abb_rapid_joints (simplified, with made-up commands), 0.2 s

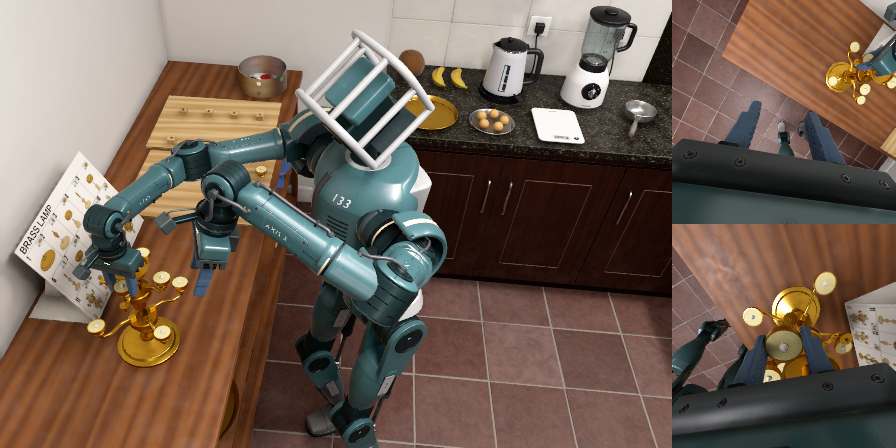R joints 87 12 -76 55 -100 100 -6, 589 -90 304, -1 0 -100, 74 -67 0, 40. L joints 135 40 -98 89 113 -98 38, 469 191 578, 30 -6 -95, -21 -98 0, 55. Torso joints 486. Base. Camera 608 947 1407, -35 -64 -68, -90 44 4
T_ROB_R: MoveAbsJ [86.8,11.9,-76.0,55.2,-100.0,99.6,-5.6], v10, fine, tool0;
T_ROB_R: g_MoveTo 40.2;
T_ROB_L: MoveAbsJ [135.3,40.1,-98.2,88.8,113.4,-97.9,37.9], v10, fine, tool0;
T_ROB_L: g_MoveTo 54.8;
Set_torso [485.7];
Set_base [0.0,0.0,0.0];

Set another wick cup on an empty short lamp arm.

T_ROB_R: MoveAbsJ [86.6,11.8,-76.2,54.5,-100.2,99.2,-6.0], v20, fine, tool0;
T_ROB_R: g_MoveTo 30.3;
Set_base [-0.1,-0.1,0.0];
